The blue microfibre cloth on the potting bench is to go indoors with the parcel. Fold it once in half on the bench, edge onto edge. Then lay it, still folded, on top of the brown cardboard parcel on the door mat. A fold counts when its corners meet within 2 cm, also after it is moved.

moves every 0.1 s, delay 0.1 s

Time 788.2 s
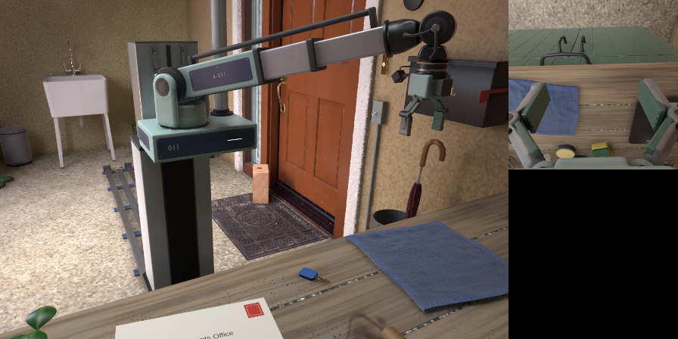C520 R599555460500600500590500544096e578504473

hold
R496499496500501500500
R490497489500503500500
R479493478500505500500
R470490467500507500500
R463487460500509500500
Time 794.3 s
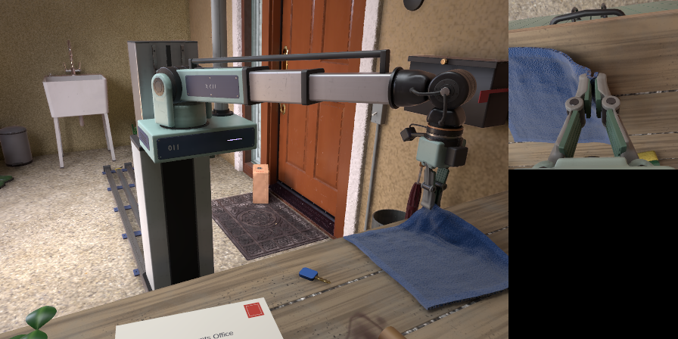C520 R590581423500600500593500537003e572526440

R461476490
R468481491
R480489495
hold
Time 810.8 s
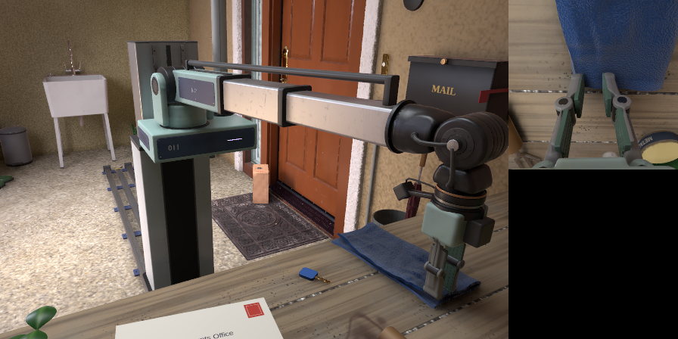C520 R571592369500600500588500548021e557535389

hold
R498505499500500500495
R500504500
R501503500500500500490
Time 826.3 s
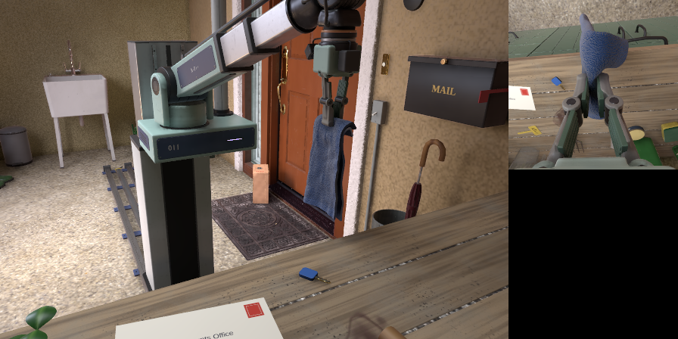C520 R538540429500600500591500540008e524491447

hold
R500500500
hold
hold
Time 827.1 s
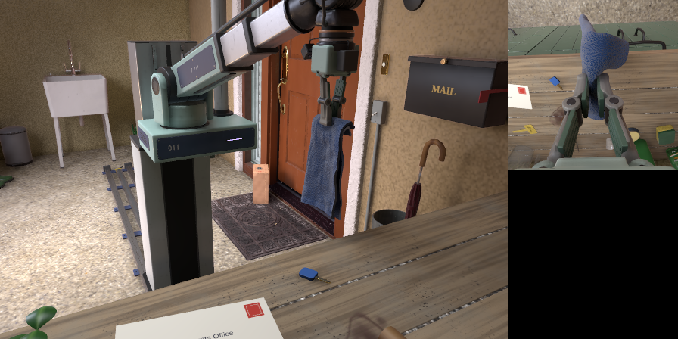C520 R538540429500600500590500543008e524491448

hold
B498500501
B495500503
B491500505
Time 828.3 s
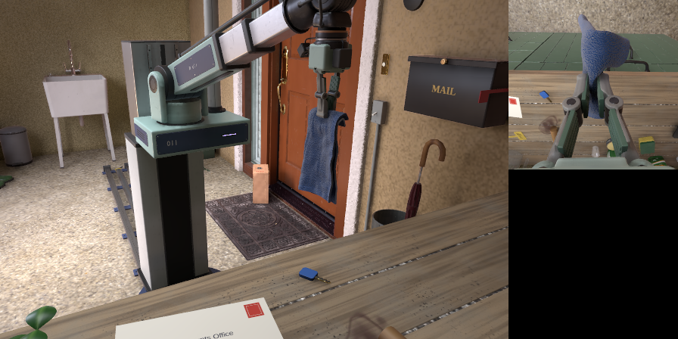C520 R540540450500600500587500549008e524491468

B459504523
B456505525
B452506527
B449507529
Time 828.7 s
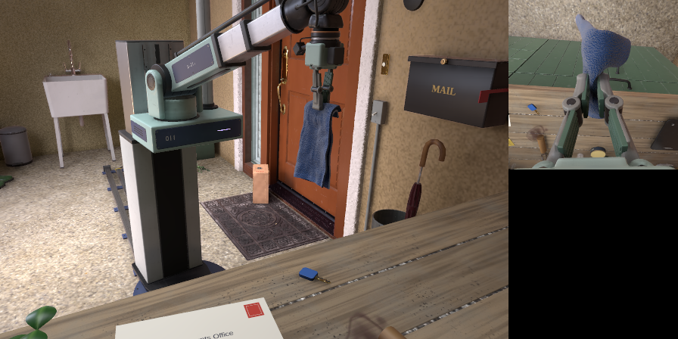C520 R541540472500600500584500554008e524491489

B446509530
B443511532
B440512533
B438514534
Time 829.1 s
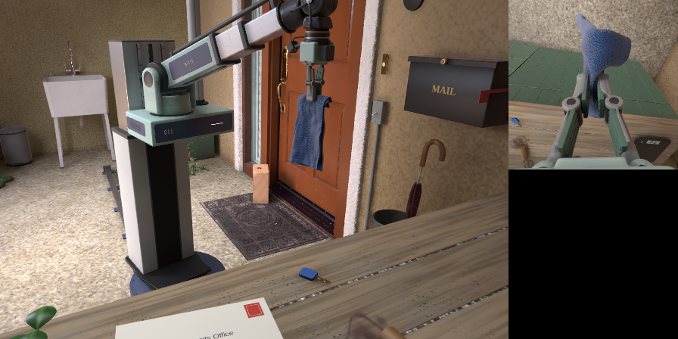C520 R541540503500600500579500561008e523491518

B436517535
B434519536
B432521538
B431523538
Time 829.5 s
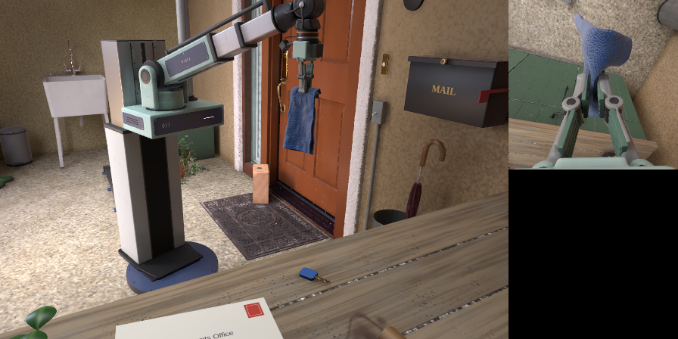C520 R540540540500600500573500569008e521491554

B430526539
B429529540
B428531541
B428534541
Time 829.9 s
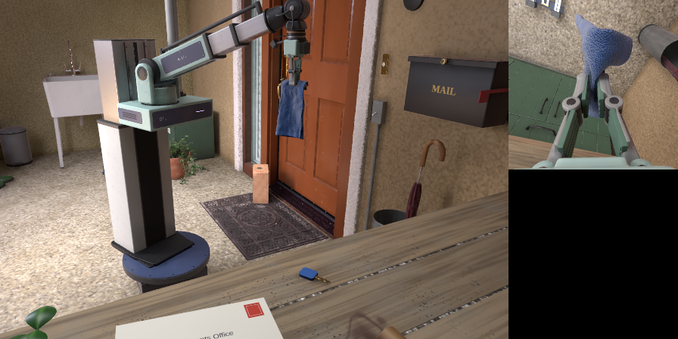C520 R537540583500600500564500576008e516491595

B429536541
B429538541
B430541541
B432543541
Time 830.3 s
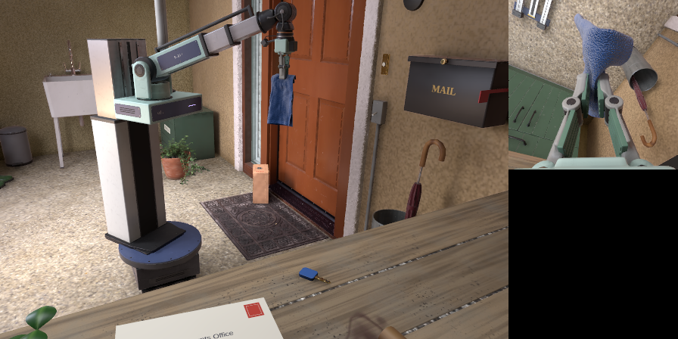C520 R531540631500600500555500584008e510491640

B433544541
B435546541
B437548541
B440548540
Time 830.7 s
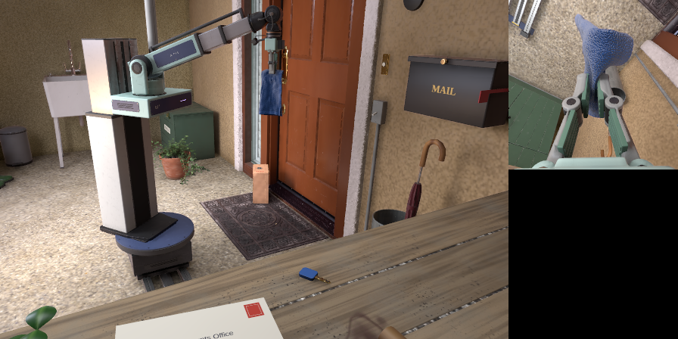C520 R524539679500600500545500589008e501491686

B442549540
B445550539
B448550538
B451549537
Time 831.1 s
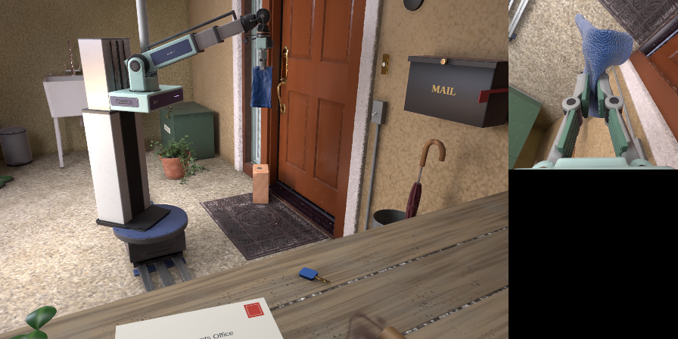C520 R515540727500600500534500594008e491491730

B454549536
B457549535
B459548534
B462546533
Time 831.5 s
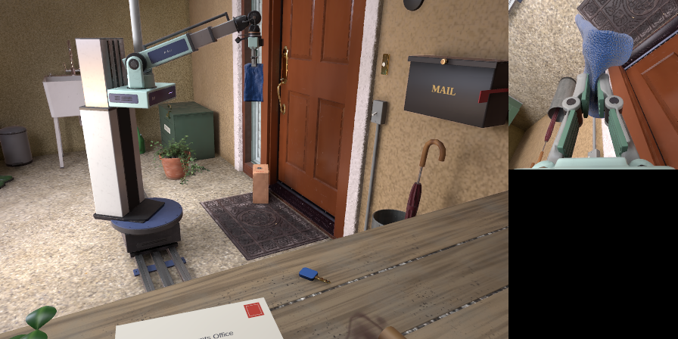C520 R505540769500600500524500597008e481491770

B466545531
B469543529
B472541528
B475538527
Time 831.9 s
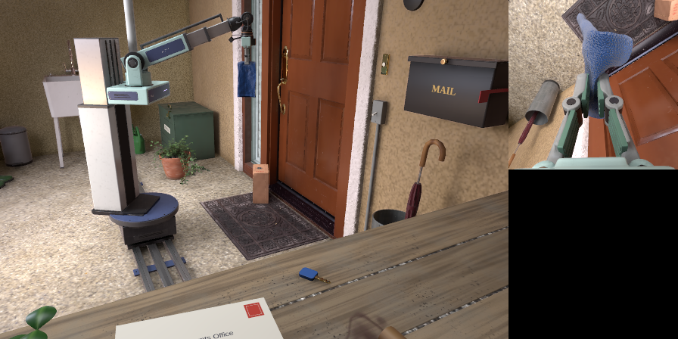C520 R495540806500600500515500599008e471491805

B477536525
B479534523
B482532521
B484528519
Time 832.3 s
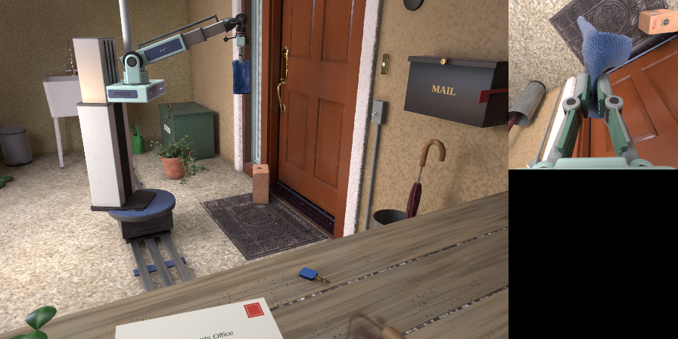C520 R486540834500600500508500600008e463491831

B486525517
B488523515
B490520513
B492516511
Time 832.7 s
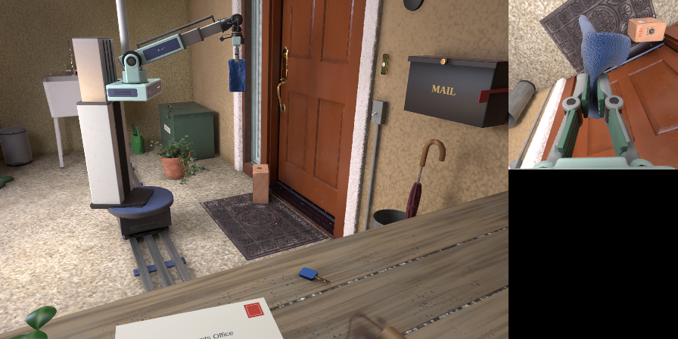C520 R480540854500600500503500600008e456491850

B494513509
B495510507
B496507505
B498504503
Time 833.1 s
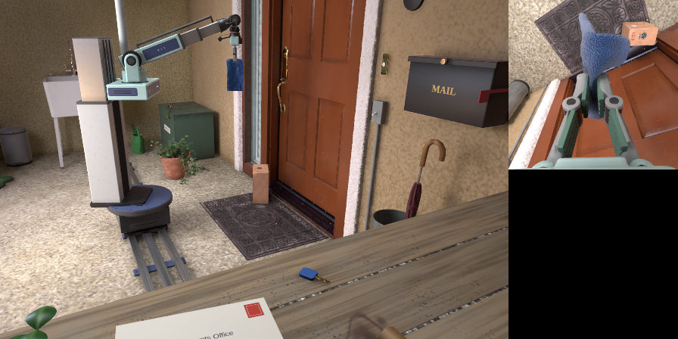C520 R476540864500600500500500600008e453491859

hold
hold
hold
hold
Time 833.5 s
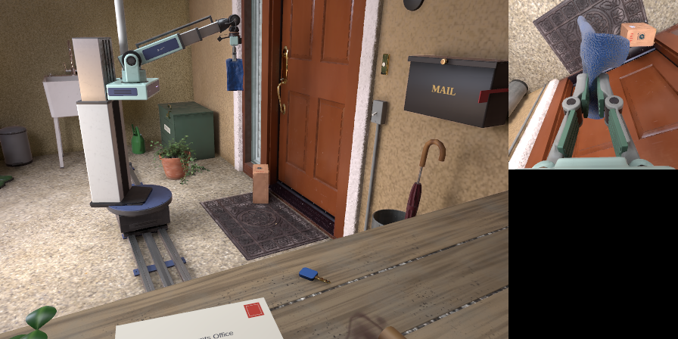C520 R475540866500600500500500600008e452491861

hold
hold
hold
hold
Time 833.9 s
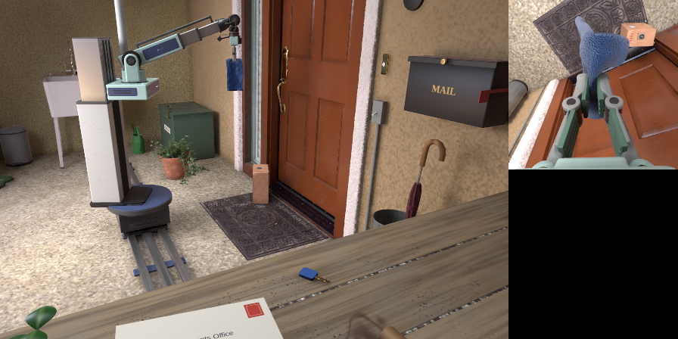C520 R475540866500600500500500600008e452491861

R500501500
R500504500e500504500
R500510500e500510500
R500516500e500516500
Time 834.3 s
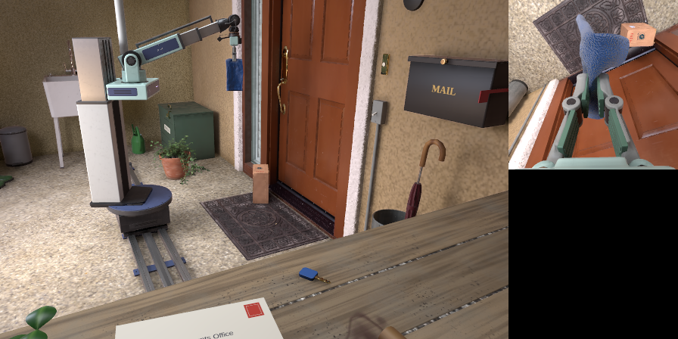C520 R475540866500600500500500600008e452492861

R500521500e500521500
R500526500e500526500
R500531500e499530500
R500535500e499534500
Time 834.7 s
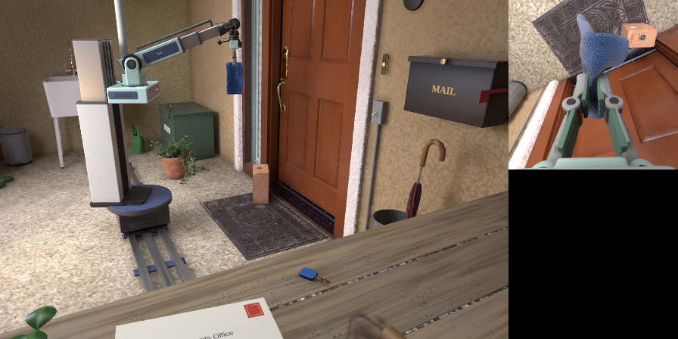C520 R475546866500600500500500600008e452498861

R500534500e499533500
R500531500e500531500
R500530500e500530500
R500529500e500529500
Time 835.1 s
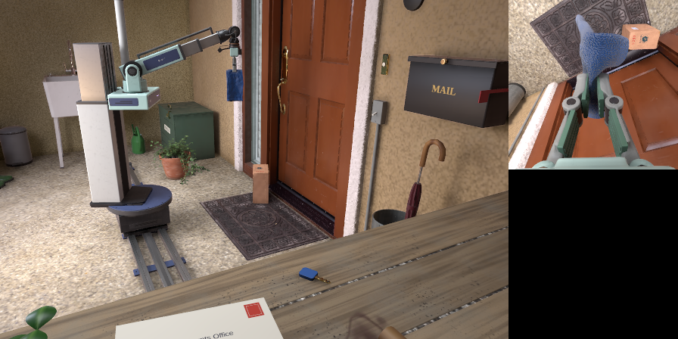C520 R475557866500600500500500600008e452509861

R500530500e500530500
R500529500e500529500
R500528500e500528500
R500528500e500528500
